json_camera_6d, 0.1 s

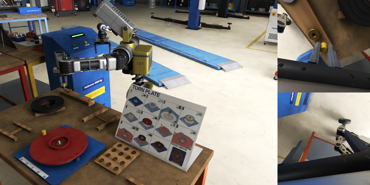R -307 -348 2039, -2 89 45, 100 -1 6, 104. L -526 -60 1672, -1 89 45, -98 7 -17, 18. Base. Camera 793, 1 -89 -45
{"right": {"position": [-0.307, -0.348, 2.039], "rotation": [-0.057, -0.454, 0.889, 0.998, -0.011, 0.059], "gripper": 0.104}, "left": {"position": [-0.526, -0.060, 1.672], "rotation": [0.187, 0.443, -0.877, -0.982, 0.071, -0.174], "gripper": 0.018}, "base": [0.000, 0.000, 0.000]}

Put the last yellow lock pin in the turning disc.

{"right": {"position": [-0.307, -0.348, 2.038], "rotation": [-0.057, -0.455, 0.889, 0.998, -0.011, 0.059], "gripper": 0.104}, "left": {"position": [-0.512, -0.047, 1.617], "rotation": [0.223, 0.441, -0.870, -0.975, 0.087, -0.205], "gripper": 0.000}, "base": [0.000, 0.000, 0.000]}
